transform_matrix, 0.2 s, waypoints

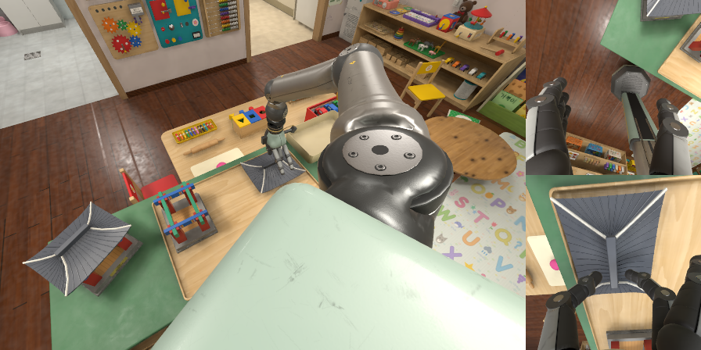R 426 -612 110, 0 1 -100, -91 40 1, 33, tips 0 -26 145, 23 102 129, 0 25 147, -23 103 129. L 404 268 443, 0 0 -100, 0 -100 0, 126, tips 0 76 145, 23 -74 147, 0 -74 147, -23 -74 147. Base. Head -55 53. Camera 96 -62 835, 34 -49 -80, -82 -57 0
right matrix: -0.404 -0.915 0.000 0.426 -0.915 0.404 0.015 -0.612 -0.013 0.006 -1.000 0.110; gripper: 0.033; thumb: 0.000 -0.026 0.145; index: 0.023 0.102 0.129; middle: 0.000 0.025 0.147; ring: -0.023 0.103 0.129
left matrix: 1.000 -0.001 -0.001 0.404 -0.001 -1.000 0.000 0.268 -0.001 0.000 -1.000 0.443; gripper: 0.126; thumb: 0.000 0.076 0.145; index: 0.023 -0.074 0.147; middle: 0.000 -0.074 0.147; ring: -0.023 -0.074 0.147
base: 0.000 0.000 0.000
head: -0.960 0.931

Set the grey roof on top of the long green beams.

right matrix: -0.412 -0.911 0.004 0.426 -0.911 0.412 0.008 -0.613 -0.010 0.000 -1.000 0.098; gripper: 0.034; index: 0.023 0.102 0.130; ring: -0.023 0.103 0.130
